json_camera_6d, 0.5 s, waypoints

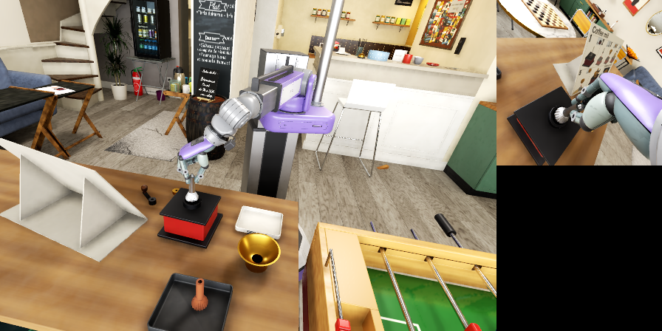R -166 38 781, -11 86 50, -98 -2 -17, 8, tips 15 35 122, 24 58 122, 6 57 123, -8 28 65, -17 31 56. Base. Camera 612, 10 -87 -48
{"arm": {"position": [-0.166, 0.038, 0.781], "rotation": [0.141, 0.506, -0.851, -0.984, -0.020, -0.175], "gripper": 0.008, "thumb": [0.015, 0.035, 0.122], "index": [0.024, 0.058, 0.122], "middle": [0.006, 0.057, 0.123], "ring": [-0.008, 0.028, 0.065], "little": [-0.017, 0.031, 0.056]}, "base": [0.000, 0.000, 0.000]}

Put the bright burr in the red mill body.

{"arm": {"position": [-0.169, 0.058, 0.793], "rotation": [0.140, 0.505, -0.852, -0.984, -0.021, -0.174], "gripper": 0.000, "thumb": [0.016, 0.055, 0.114], "index": [0.022, 0.051, 0.120], "middle": [0.005, 0.044, 0.116], "ring": [-0.008, 0.028, 0.064], "little": [-0.016, 0.031, 0.057]}, "base": [0.000, 0.000, 0.000]}
